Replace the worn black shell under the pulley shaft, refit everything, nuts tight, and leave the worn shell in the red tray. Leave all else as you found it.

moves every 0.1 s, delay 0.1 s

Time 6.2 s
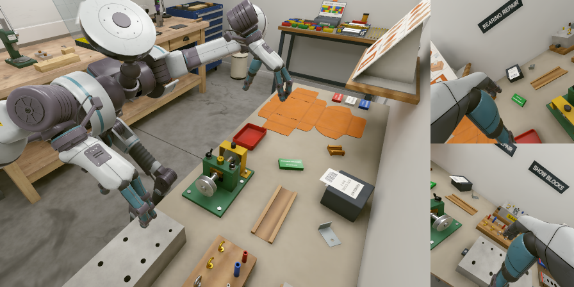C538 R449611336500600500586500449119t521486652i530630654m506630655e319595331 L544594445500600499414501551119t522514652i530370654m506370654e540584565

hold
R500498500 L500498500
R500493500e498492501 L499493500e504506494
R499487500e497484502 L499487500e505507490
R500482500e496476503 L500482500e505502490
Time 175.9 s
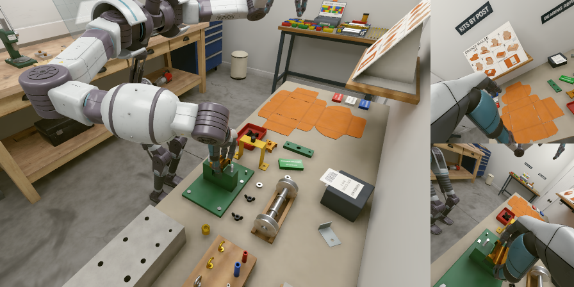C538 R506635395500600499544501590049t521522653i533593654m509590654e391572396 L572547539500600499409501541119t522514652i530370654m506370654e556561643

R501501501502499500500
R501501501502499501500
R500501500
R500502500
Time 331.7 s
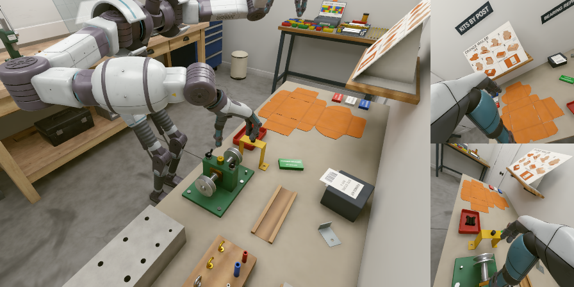C538 R517620409502600501594498534099t521499654i534618655m509618655e380567396 L572547539500600499409501541119t522514652i530370654m506370654e556561643

R518503518499526500500
R518504519499525500500i500501500
R518504519499525500500e520499498
R518505518500525500500
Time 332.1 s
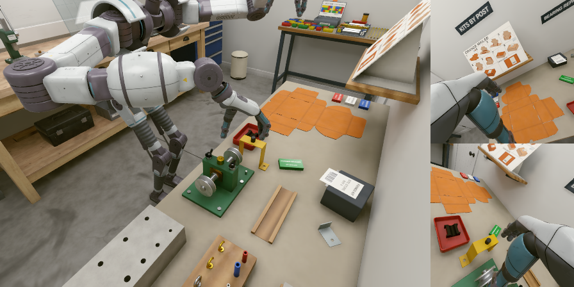C538 R525621417501600500600499497109t521493654i533623655m509623655e384567396 L572547539500600499409501541119t522514652i530370654m506370654e556561643

R518504517500524500500
R515505515500522500500
R514503513499519500500
R511503511499516501500
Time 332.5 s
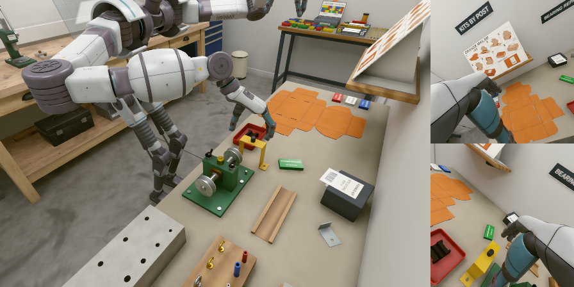C538 R531623424501600501593499463109t521493654i533623655m509623655e395568395 L573547539500600499409501541119t522514652i530370654m506370654e556561643

R509503509500513501500
R506502507500509500500
R503501504499505500500
R501501502
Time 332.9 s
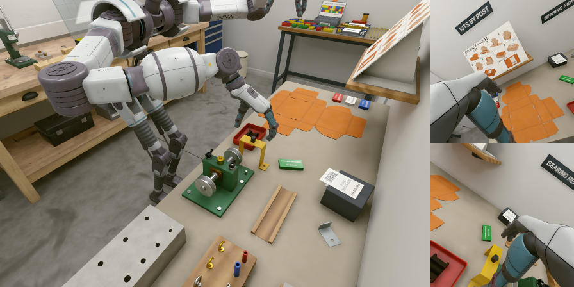C538 R535624427501600500585499448109t521493654i533623655m509623655e404570396 L573547539500600499409501541119t522514652i530370654m506370654e556561643

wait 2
R500500500
R500501500
R500507499
R501513499501500501500e501501500
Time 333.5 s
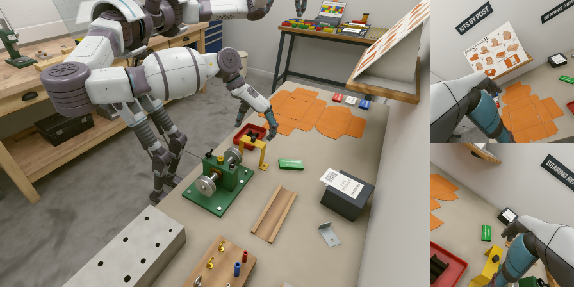C538 R535624427500600500585499447109t521493654i533623655m509623655e405570396 L572547539500600499409501541119t522514652i530370654m506370654e556561643

R501517499e501502500
R501516499e500503500
R500517499
R500516500
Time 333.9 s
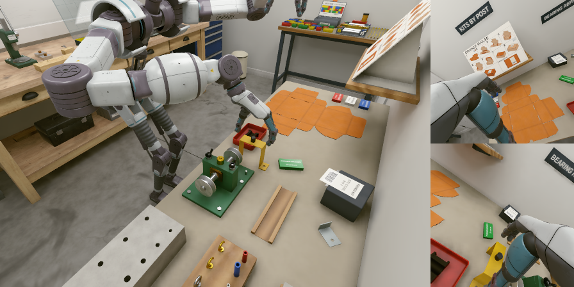C538 R535630427499600500585501448109t521493654i533623655m509623655e405572396 L573547539500600499409501541119t522514652i530370654m506370654e556561643

R500516500
R500517500
R500515500
R500511500i500498500m500499500
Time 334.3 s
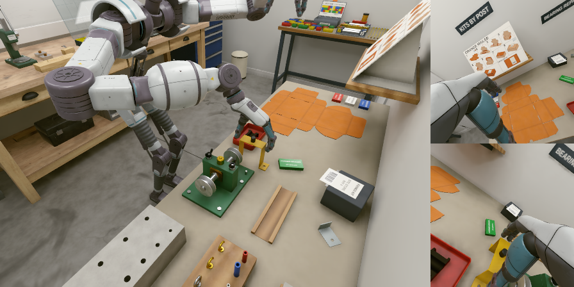C538 R535637427499600501585501447109t521493654i533623655m509623655e405574396 L572547539500600499409501541119t522514652i530370654m506370654e556561643

Rt500504500i500495500m500496500
Ri500495500
R500500500i500495500m500496500
Rt500503500i500495500m500496500
